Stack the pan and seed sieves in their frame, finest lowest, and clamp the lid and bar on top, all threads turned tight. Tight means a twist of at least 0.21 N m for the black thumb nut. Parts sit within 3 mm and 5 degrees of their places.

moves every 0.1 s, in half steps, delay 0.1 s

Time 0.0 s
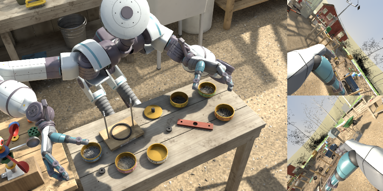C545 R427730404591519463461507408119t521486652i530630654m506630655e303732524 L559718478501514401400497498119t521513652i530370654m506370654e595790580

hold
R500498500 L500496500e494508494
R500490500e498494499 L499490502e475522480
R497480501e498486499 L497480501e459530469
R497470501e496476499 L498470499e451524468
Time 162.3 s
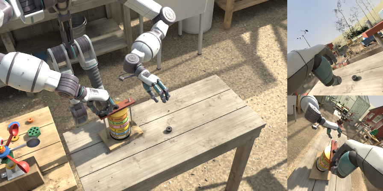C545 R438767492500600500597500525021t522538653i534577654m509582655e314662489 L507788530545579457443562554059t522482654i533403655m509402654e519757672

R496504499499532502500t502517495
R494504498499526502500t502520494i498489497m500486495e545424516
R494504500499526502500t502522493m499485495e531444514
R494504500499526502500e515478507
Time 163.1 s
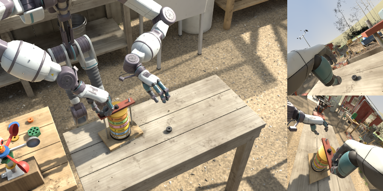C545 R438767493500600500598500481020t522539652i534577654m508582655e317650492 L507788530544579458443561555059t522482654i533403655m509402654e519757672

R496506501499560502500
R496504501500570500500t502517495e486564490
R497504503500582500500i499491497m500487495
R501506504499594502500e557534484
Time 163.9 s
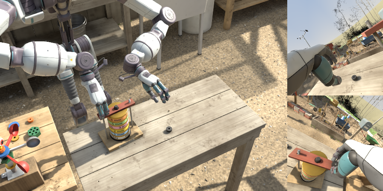C545 R439767492501600501518500402021t522538653i534577654m510582654e332667486 L507788530545579458443562554059t522482654i533403655m509402654e519757672

R501504503499600504500e611514499
R503504503499600504500e608510504
R503504503499600504500e594520506
R503502503501590504500t501512497i499494499m499492498
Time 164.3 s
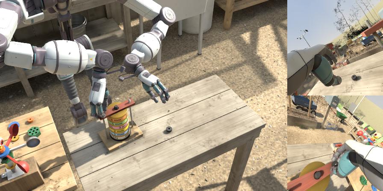C545 R440767492501600500449500414021t522538653i534577654m509582654e352670487 L507788530545579458443562554059t522482654i533403655m509402654e519757672

R501502503501568504500t500502500i500499500m500498500
R501500503501544503500t500499500i500501500m501500500
R503498505t500499500
R501494504500506500500m500500499e508490502
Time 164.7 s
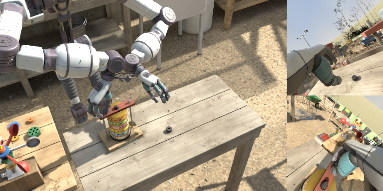C545 R440767492500600500423500436024t522537653i535579655m510585655e358675487 L507788530545579458443562555059t522482654i533403655m509402654e519757672

R501484503t500499500i499500500m499500499e507472504
R501480503500484500500t500496500i499503499m499502499e499464504
R501484504500446500500t500491500i499509499m500507499e475462501
R496496505500412500500t500489500i500512500m500509500e447464496
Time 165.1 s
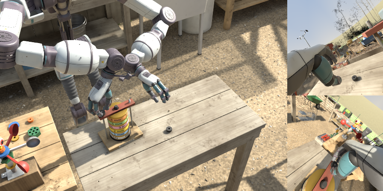C545 R440764492500600500434500425031t522533653i534583654m509587654e356668488 L507788530545579457443562554059t522482654i533403655m509402654e519757672

R494500505500398500500m500506500
R492500504501394498500m500501500e409470497
R493500502501394498500t500498500i500501500
R495498503501394498500e386480503
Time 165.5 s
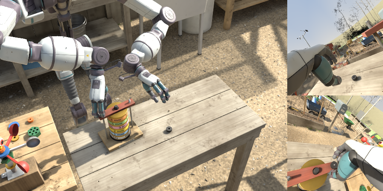C545 R439763493499600500501500400046t522525653i534592654m509592654e340662487 L507788530545579457443562554059t522482654i533403655m509402654e519757672

R495502503503394499500e383488506
R496498501503396497500e383490512
R494500500503398497500e393490515
R494498498502402494500e419480517
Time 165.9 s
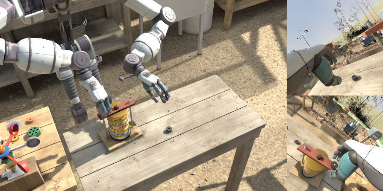C545 R438763493498600500569501427047t522525653i534592654m509592654e319659489 L507788530545579457443562554059t522482654i533403655m509402654e519757672

R494502498503416497500
R497500497503430497500
R501496496503438497500e512438514
R501500498503450499500
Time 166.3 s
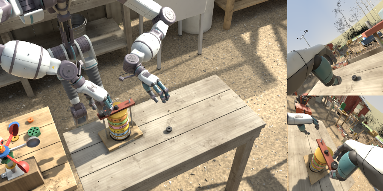C545 R437764493499600500596501473047t522525653i534592654m509592654e314651492 L507788530545579457443562554059t522482654i533403655m509402654e519757672

R501498498501462498500
R499500496501470498500
R499498496500474500500e516486503
R501500496500474500500
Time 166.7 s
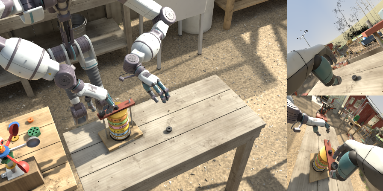C545 R438763492500600499600500497047t522525653i534592654m509592654e320641494 L507788530545579457443562554059t522482654i533403655m509402654e519757672

R500502500502472501500
R497502497500472500500
R497500497500466500500
R501500498501454498500
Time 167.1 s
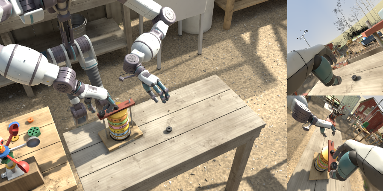C545 R437763492500600499598501518047t522525653i534592654m509592654e313655491 L507788530545579457443562555059t522482654i533403655m509402654e519757672

R501500498503444499500
R501500496501438498500e510570488
R502500494500428500500
R503502497500414500500e561546485
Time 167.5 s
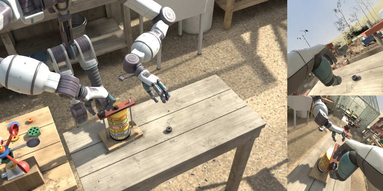C545 R437763491501600500581500559047t522525653i534592654m509592654e314671488 L507788530545579457443562554059t522482654i533403655m509402654e519757672

R503504497499404502500
R506502495499398502500e601526485
R506500495499396502500e614514491
R507502498499394502500e616506496
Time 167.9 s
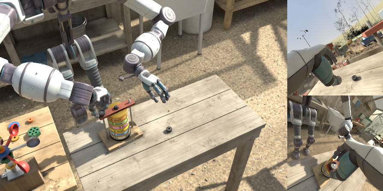C545 R438764491501600500523499597047t522525653i534592654m509592654e332678485 L507789530545579458443561555059t522482654i533403655m509402654e519757672

R507500498499394502500e615498502
R504504499497394503500e613488508
R504502499497394503500e603474511
R506496500495396503500
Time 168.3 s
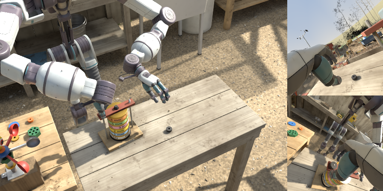C545 R439763491502600501450500587047t522525653i534592654m509592654e352676486 L507788530545579457443562554059t522482654i533403655m509402654e519757672

R504504501496424505500e562484511
R503500499495464503500
hold
hold
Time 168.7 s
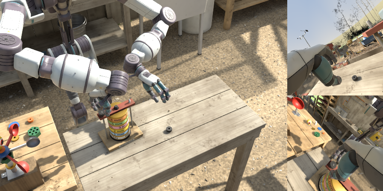C545 R439763491501600501424500565047t522525653i534592654m509592654e360674488 L507788530545579457443562554059t522482654i533403655m509402654e519757672

hold
hold
R502498501
R502498501
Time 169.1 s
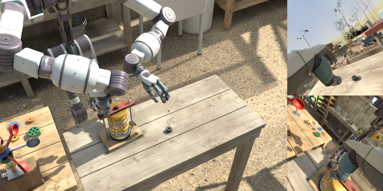C545 R439764491500600500424500565047t522525653i534592654m509592654e360674488 L507788530545579458443562555059t522482654i533403655m509402654e519757672

hold
hold
R499508497 L502504494503502503500t500498500m500501500
R496516499t500504500i500496500m500496500 L505508489506504506500t500496500i500504500m500504500
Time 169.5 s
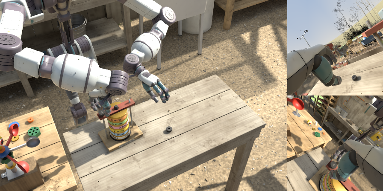C545 R439764491500600500424500565047t522525653i534592654m509592654e360674488 L507789530544579458443561555058t522481654i533403655m509403654e519757672

R496518499t500507500i500493500m500493500 L513514479514506510500t500490499
R498514499t500510500i500490500m500490500 L517522472519510514500t500498500i500501500m500501500
R501506498t500510500i500489500m500489500 L520526462523512520500t500499500i500501500m500501500
R501504498500502500500t500503500i500499500m500499500 L521532458526514523500t500502500
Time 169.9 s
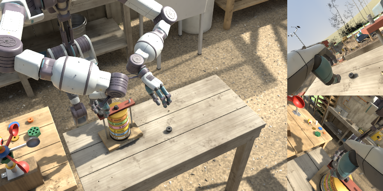C545 R439767491500600500424500565028t522534653i534582654m509583655e360676487 L510793524533588466442548566050t522476653i533405655m509406654e522754668

R501502498500516500500t501511497i499496499m499495498 L522530455528514523500
R501506498500534500500t502523492i498490496m499489495e484504497 L522532455528514523500e520468448
R499504497500562500500t503531488i498485495m499484493 L523532453528514523500
R496502499500584500500t503528489e438508491 L522532455528514523500
